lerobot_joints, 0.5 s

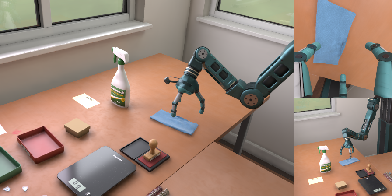R joints -16 19 105 37 -106 125, 446 164 60, -1 -4 -100, -6 -100 4, 130, tips 0 -73 152, 63 37 152, -63 37 153. Torso joints 606. Camera -121 1094 703, 56 -66 -49, -73 -68 7
{"j1.pos": -15.9, "j2.pos": 18.5, "j3.pos": 105.1, "j4.pos": 36.9, "j5.pos": -106.1, "j6.pos": 125.5, "grip.pos": 88, "thumb_x.pos": 0.0, "thumb_y.pos": -73.2, "thumb_z.pos": 152.3, "index_x.pos": 63.2, "index_y.pos": 36.5, "index_z.pos": 152.4, "middle_x.pos": -63.4, "middle_y.pos": 36.6, "middle_z.pos": 152.6, "t1.pos": 605.8}

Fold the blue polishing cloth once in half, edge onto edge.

{"j1.pos": -16.4, "j2.pos": 21.3, "j3.pos": 96.1, "j4.pos": 31.0, "j5.pos": -103.5, "j6.pos": 121.0, "grip.pos": 88, "thumb_x.pos": 0.0, "thumb_y.pos": -73.4, "thumb_z.pos": 152.3, "index_x.pos": 63.0, "index_y.pos": 36.5, "index_z.pos": 152.3, "middle_x.pos": -63.9, "middle_y.pos": 36.4, "middle_z.pos": 152.5, "t1.pos": 605.8}
